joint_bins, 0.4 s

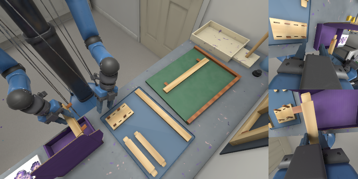R joints -4 -13 129 14 -100 10, 393 -142 134, 25 26 -93, 0 -96 -27, 35. L joints -13 5 112 25 -97 21, 479 24 156, 18 -48 -86, -4 -88 48, 48. Torso joints 734. Base. Camera 788 -16 776, -40 30 -86, 65 76 -4

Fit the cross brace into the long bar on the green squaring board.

110 127 128 78 121 125 68 126 164 67 80 163 112 130 128 128 128 128
